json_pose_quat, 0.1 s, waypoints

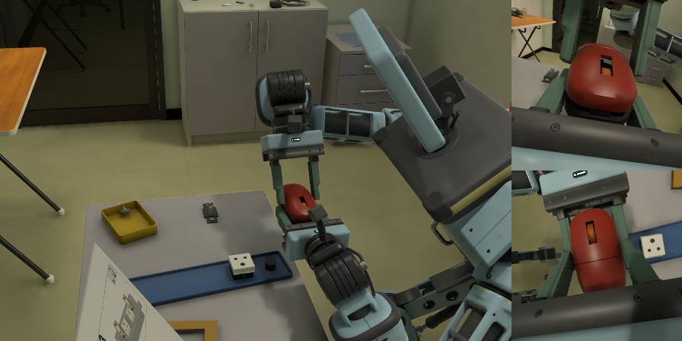R 501 100 172, -6 50 -86, 99 14 1, 60. L 501 100 137, 14 -99 0, -99 -14 -2, 60. Camera 732 998 734, -14 -86 -48, -99 15 3
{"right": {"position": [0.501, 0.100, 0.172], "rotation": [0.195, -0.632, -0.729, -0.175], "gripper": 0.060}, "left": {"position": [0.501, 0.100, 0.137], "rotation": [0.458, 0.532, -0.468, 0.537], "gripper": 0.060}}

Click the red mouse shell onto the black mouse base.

{"right": {"position": [0.501, 0.100, 0.160], "gripper": 0.050}, "left": {"position": [0.500, 0.099, 0.137], "rotation": [0.459, 0.538, -0.467, 0.532], "gripper": 0.050}}
